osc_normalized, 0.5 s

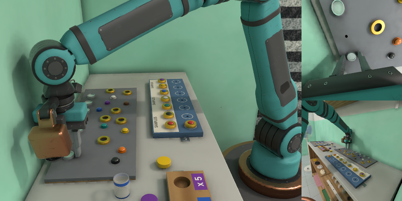R 690 435 28, 0 0 -100, -98 -18 0, 37. Camera 401 948 414, 14 -90 -42, -99 -15 -2

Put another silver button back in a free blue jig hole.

[0.000, -0.002, -0.002, -0.002, 0.003, 0.001, 0.99]
